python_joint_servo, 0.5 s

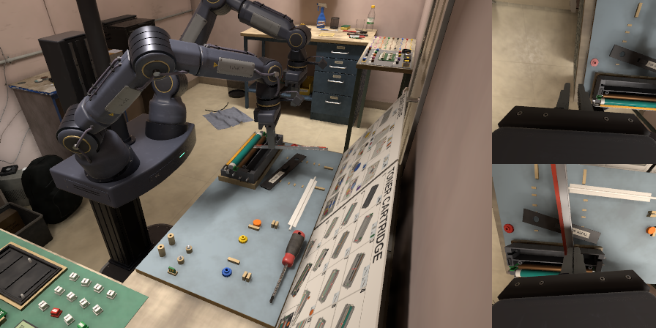R joints -24 56 21 70 -39 70 45, 515 81 134, 9 0 -100, 18 -98 2, 1. L joints 15 27 7 82 -24 70 -1, 502 346 166, 0 -1 -100, 1 -100 1, 14. Torso joints 517. Base. Camera 818 -738 636, -36 75 -55, 91 42 -2
right.servo_j([-0.420, 0.971, 0.371, 1.227, -0.687, 1.228, 0.782])
right.gripper.move(0.001)
left.servo_j([0.259, 0.467, 0.115, 1.432, -0.420, 1.221, -0.009])
left.gripper.move(0.014)
torso.move(0.517)
base.move(0.000, 0.000, 0.000)

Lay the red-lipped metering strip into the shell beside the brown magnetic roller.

right.servo_j([-0.306, 0.944, 0.577, 1.382, -0.787, 1.269, -0.028])
right.gripper.move(0.000)
left.servo_j([0.258, 0.466, 0.115, 1.431, -0.420, 1.222, -0.009])
